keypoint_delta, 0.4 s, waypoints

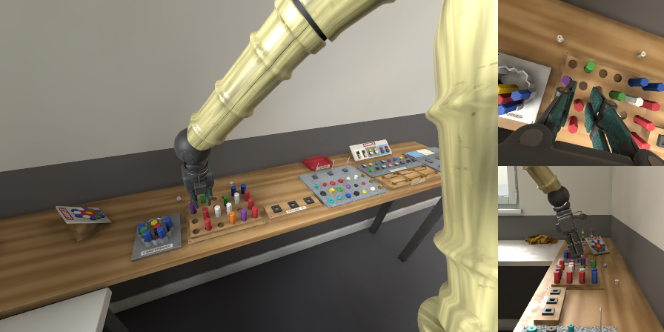R -156 416 466, -10 95 28, 94 1 33, 26. Camera 512, 0 53 85, 100 0 0

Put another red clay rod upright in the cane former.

R503500501501501501501501501
